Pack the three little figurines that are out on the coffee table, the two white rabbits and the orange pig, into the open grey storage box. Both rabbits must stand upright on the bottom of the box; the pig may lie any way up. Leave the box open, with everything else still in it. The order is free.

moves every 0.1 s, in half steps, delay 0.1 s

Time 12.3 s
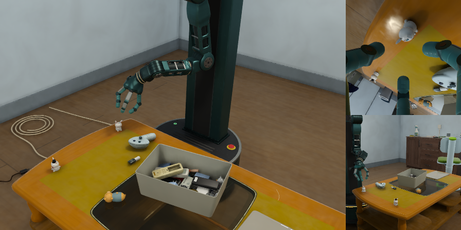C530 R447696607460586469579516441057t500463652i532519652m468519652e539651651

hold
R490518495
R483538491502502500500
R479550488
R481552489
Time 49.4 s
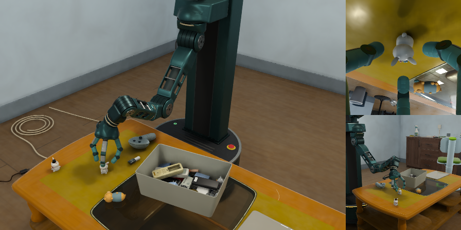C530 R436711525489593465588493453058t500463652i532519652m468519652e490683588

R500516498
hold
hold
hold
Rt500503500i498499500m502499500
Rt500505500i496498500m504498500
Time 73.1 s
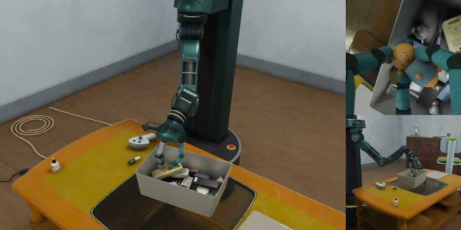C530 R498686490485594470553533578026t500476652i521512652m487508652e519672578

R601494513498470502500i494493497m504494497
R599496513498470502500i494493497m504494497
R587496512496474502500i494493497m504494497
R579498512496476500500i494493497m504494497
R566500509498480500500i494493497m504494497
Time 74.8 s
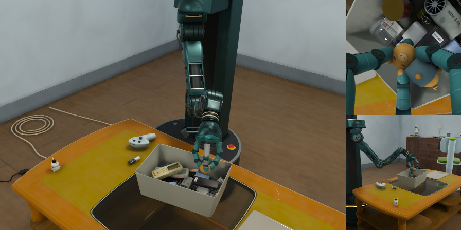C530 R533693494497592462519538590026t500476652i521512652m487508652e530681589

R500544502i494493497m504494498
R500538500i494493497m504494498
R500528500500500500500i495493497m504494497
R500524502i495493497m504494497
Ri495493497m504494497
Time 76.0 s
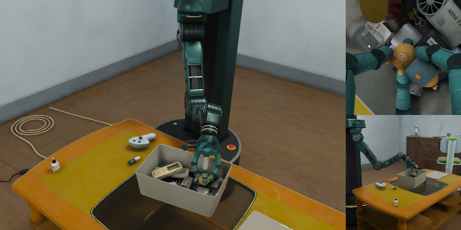C530 R533705495497592462519538590026t500476652i521512652m487508652e530684593

R500508500i495493497m504494497
R500510502i495493497m504494497
R500510500i494493497m504494497
R500512500i494492497m504494497
R500500500500500500500t500509496i492491496m506492496
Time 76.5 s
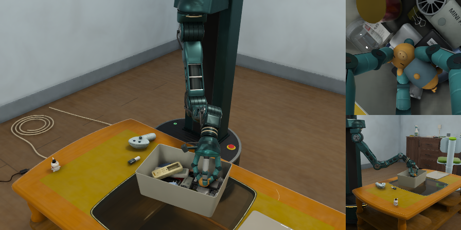C530 R533706494496593462519538591025t500477651i521512651m487507651e530684593

Rt500510496i491490495m507492496
Ri491490495m507492496
Ri491490495m506492496
Ri491490495m506492495
Ri491490495m506492495
Rt500508497i493492496m504494497
Rt500507497i495493497m503495498
Rt500503499i498497499m501498499
Rt500499500i500500501m500500499
Ri501500500m499500500
Rt500499500i501501500m499501500
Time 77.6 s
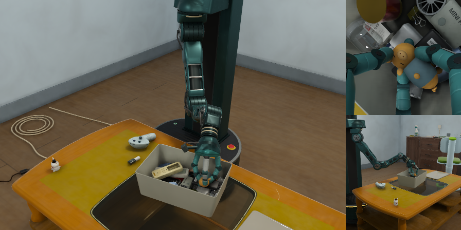C530 R533706494496593462519538591027t500476651i522512652m486508651e530684593

Rt500499500
hold
R500494502i501500500
R500484504
R500472504
R500462502t500502500
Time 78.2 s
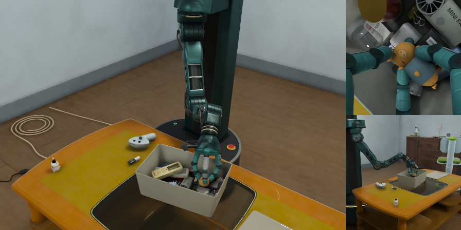C530 R533704495496593462519538591030t500474651i523513652m485508651e530684593

R500454500m498501500
R500450500t500500501i499500500m493504500
R500446500t500498501m492504501
R500450500i500500501
R500466498
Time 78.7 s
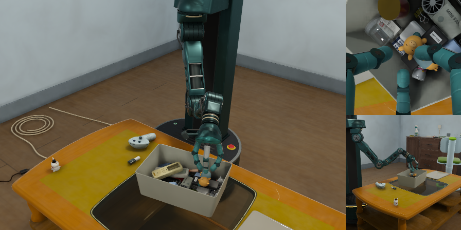C530 R533691495497592462519538591034t500475652i523513652m479512652e530681588

Rt500499500
R500498500
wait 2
R498498500
Re501506492
R500498500e501512488
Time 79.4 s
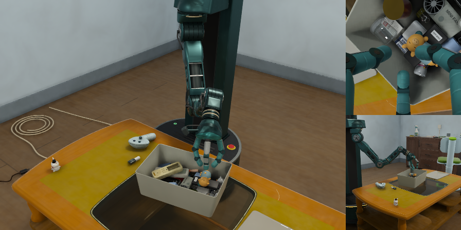C530 R533688495496593462519538591036t500473652i523513653m478513652e531680586

Re503518484
Re503518482
R500500500e501518484
Re501512488
R500502500
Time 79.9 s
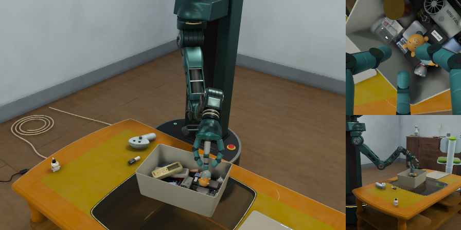C530 R533688495497593462519538591036t500473652i523513653m478513652e531684583

R500500500
hold
hold
R492480501504508502500t500498500i502501500m497502500
R478462504508516505500t500492500i507504500m493504500
R449466510510524507500t500490500i509505500m491505500
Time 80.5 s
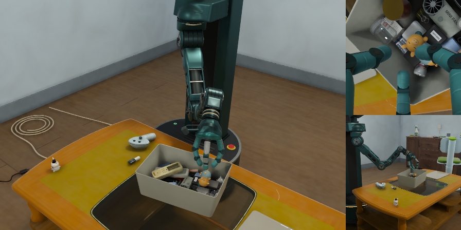C530 R533687495495593463521537591037t500473652i523513653m477513652e532684581

R419484516512526507500
R398496521514528507500
R390500522513530509500m498501500
R390502522511530511500
R390500522509528513500
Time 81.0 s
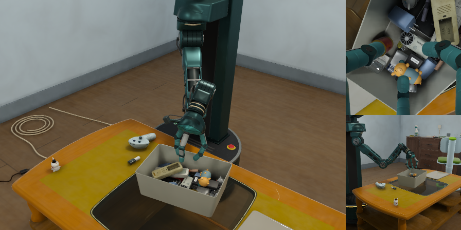C530 R511683500482595476540530587057t500463652i532518653m468518652e526679576

R392500525509528513500
R392500525509530515500
R392500523507530515500
R390500522505528514500
R390500522505528516500
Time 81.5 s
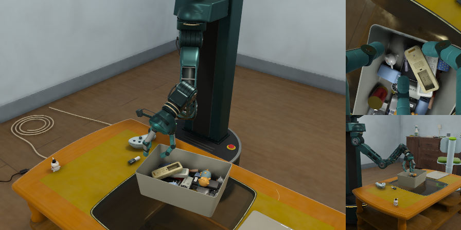C530 R482683507467594490559529576058t500463652i532519653m468519652e516677575

R390502522505528518500
R392502523505528518500
R392502523503526516500
R390500522501518512500
R390500524
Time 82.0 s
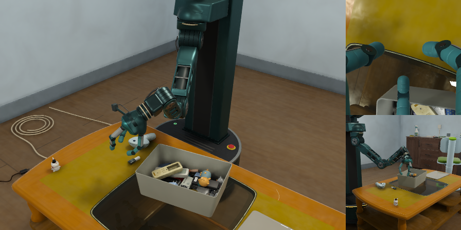C530 R453683513453588504571535561058t500463652i532519653m468519652e506675575

R390500524500502502500
R390500524
R388500524500500502500
R390500524
R394504523
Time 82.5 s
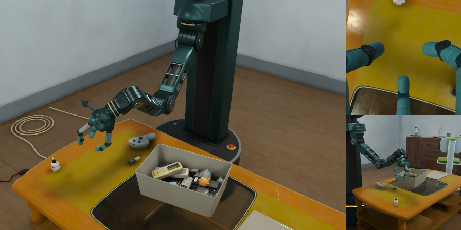C530 R424683520451587507573537558058t500463652i532519653m468519652e491671577

R400508521
R416524520
R433538515
R457550509
R476550504
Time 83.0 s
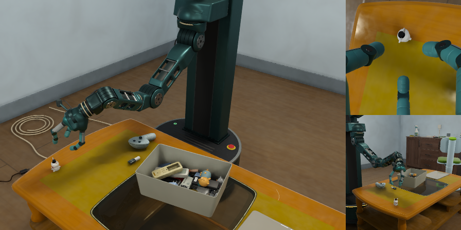C530 R399688525451587507573537558058t500463652i532519653m468519652e478666581

R488546501
R494536500
R498520500
hold
R502500500
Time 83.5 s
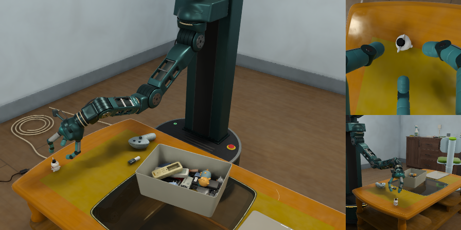C530 R396698526451587507573537558058t500463652i532519653m468519652e477667583

hold
R500504500
R488518501
R478534502
R474546502
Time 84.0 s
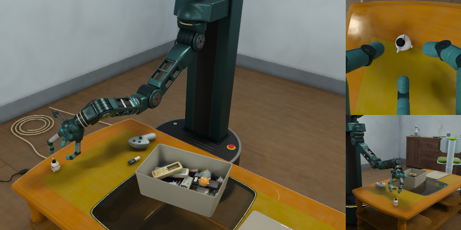C530 R395699526450587506573537558058t500463652i532519653m468519652e477667583

R474550502
R478548502
R484542501
R488534499
R492526501
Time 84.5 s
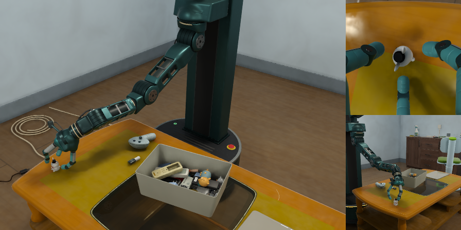C530 R389712526451587507573537558058t500463652i532519653m468519652e473662583

R496514502
hold
hold
Rt500503500i497498500m502499500
Rt500505500i495497500m504498500
hold
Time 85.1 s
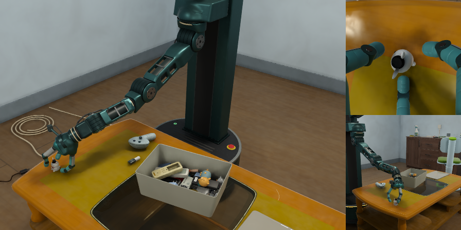C530 R388715527450587506573537558057t500464652i532518653m468518652e472659582

Rt500505500i495497500m504498500
Rt500505500i495497500m504498500
Rt500505500i495497500m504498500
Rt500505500i495497500m504498500
Rt500505500i495497500m504498500
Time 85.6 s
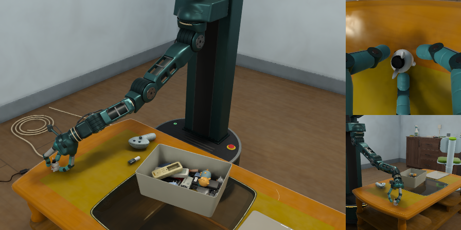C530 R388715527450587506573537558041t500472652i524514653m474515652e472660582

Rt500505500i495497500m504498500
Rt500505500i495497499m504498500
Rt500505500i495497499m504498500
Rt500505500i495497500m504498500
Rt500502499i497499499m502499499
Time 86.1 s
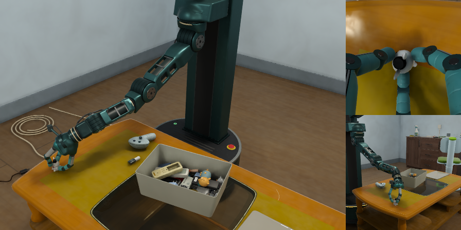C530 R388715527450587506573537558027t500479653i518510652m479512652e472660582

Rt500505497i492496496m507496496
Rt500509495i487493493m512493494
Rt500511495i486492492m512493494
Rt500510496
Rm511494495
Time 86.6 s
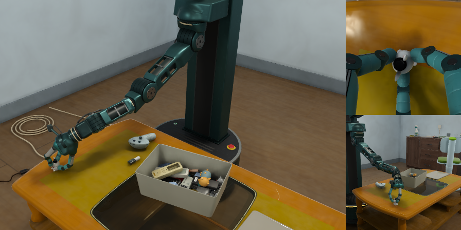C530 R388715527450587506573537558023t500481652i516509652m482511651e472660582

Rt500509496
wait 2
R500476500
R500450500
R500424500
R502410500
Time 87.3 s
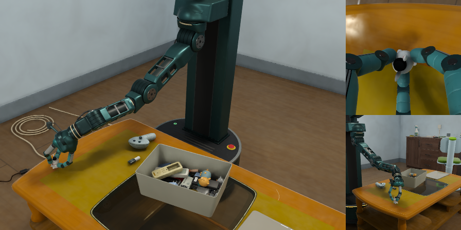C530 R388710527450587506573537558023t500481652i516509652m482511651e473661583

R506398498
R516396495
R539406487
R566424480
R588456474
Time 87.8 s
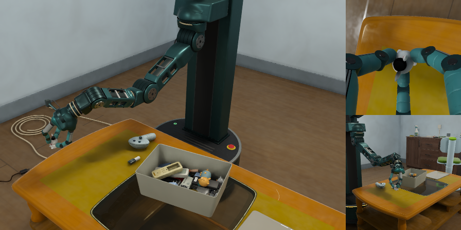C530 R392685525450587506572538558023t500481652i516509652m482511651e474660581

R600478471
R604494469
R607500467500498498500
R606502469500488498500
R598502473500482498500
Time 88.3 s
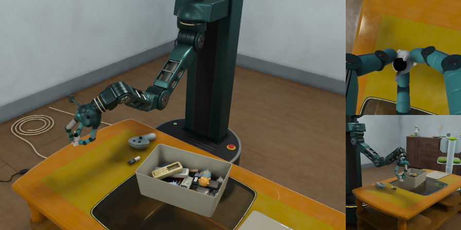C530 R417679518450587505572537558023t500481652i516509652m482511651e487666576

R563502482
R523500494502496498500
hold
R498500500
hold
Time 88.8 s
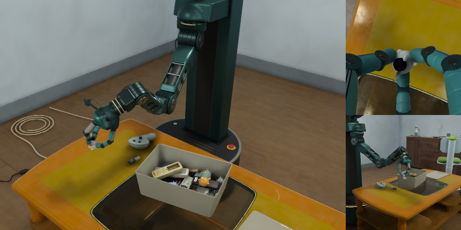C530 R431679514451587502567536565023t500481652i516509652m482511651e494670575

Ri487491492
R500502500i487491492e502500504
Ri487491493e504494506
Ri488491493e505488508
Ri488491493e505484510
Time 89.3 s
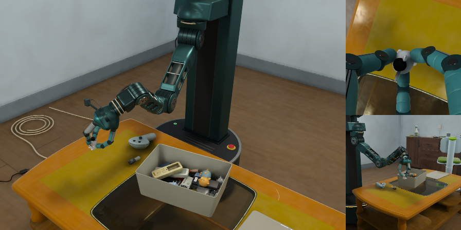C530 R431679514451587502567536565023t500481652i516509652m482511651e494669576

Ri488491493e505482512
Ri488491493e507480513
Ri488491493e505478512
Ri488491493e505478512
Ri488491493e505476512
